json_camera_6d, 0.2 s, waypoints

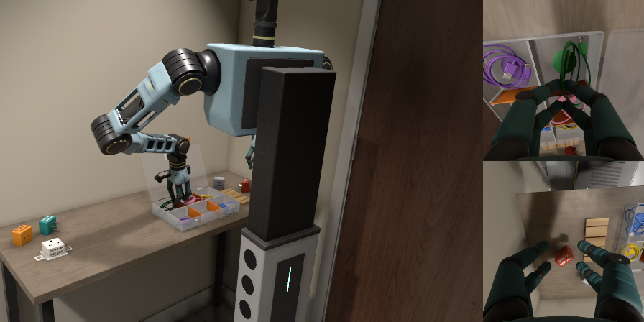R 72 21 1703, -8 94 32, -74 16 -65, 40, tips 19 -28 131, 19 28 131, -19 28 131, -19 -28 131. L -229 137 1518, -3 87 49, -62 -40 67, 0, tips 18 7 133, 19 -9 133, -19 -8 131, -19 4 131. Base. Camera 1465, 8 -94 -33
{"right": {"position": [0.072, 0.021, 1.703], "rotation": [0.666, 0.293, -0.686, -0.741, 0.159, -0.652], "gripper": 0.040, "thumb": [0.019, -0.028, 0.131], "index": [0.019, 0.028, 0.131], "middle": [-0.019, 0.028, 0.131], "ring": [-0.019, -0.028, 0.131]}, "left": {"position": [-0.229, 0.137, 1.518], "rotation": [-0.783, 0.280, -0.555, -0.621, -0.398, 0.675], "gripper": 0.000, "thumb": [0.018, 0.007, 0.133], "index": [0.019, -0.009, 0.133], "middle": [-0.019, -0.008, 0.131], "ring": [-0.019, 0.004, 0.131]}, "base": [0.000, 0.000, 0.000]}

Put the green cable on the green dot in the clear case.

{"right": {"position": [0.073, 0.021, 1.703], "rotation": [0.666, 0.294, -0.685, -0.741, 0.158, -0.653], "gripper": 0.040, "thumb": [0.019, -0.028, 0.131], "index": [0.019, 0.028, 0.132], "middle": [-0.019, 0.028, 0.131], "ring": [-0.019, -0.028, 0.131]}, "left": {"position": [-0.228, 0.139, 1.515], "rotation": [-0.782, 0.281, -0.556, -0.622, -0.394, 0.677], "gripper": 0.000, "thumb": [0.019, -0.002, 0.129], "index": [0.019, 0.002, 0.129], "middle": [-0.019, -0.001, 0.128], "ring": [-0.019, -0.003, 0.128]}, "base": [0.000, 0.000, 0.000]}
